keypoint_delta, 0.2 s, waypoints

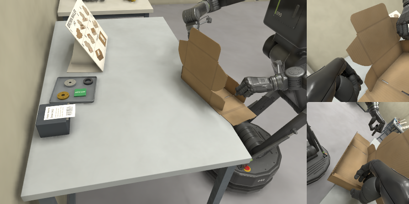R 255 655 1119, -3 100 6, 39 6 -92, 26, tips 15 26 125, 21 67 126, 4 67 125, -13 68 122, -27 70 109. L 392 644 824, -48 86 16, 88 47 9, 0, tips 21 -44 81, 18 -45 124, 6 -44 74, -10 -40 66, -22 -38 59. Base. Camera 1551, 3 65 76, 100 -4 0

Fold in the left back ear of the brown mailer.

R502507495493498505500501508t500500500i500500500m500500500r499500500l500500500 L500500500500500500500500500t500500500i500498501m500499501r500501500l500500500 B500500500
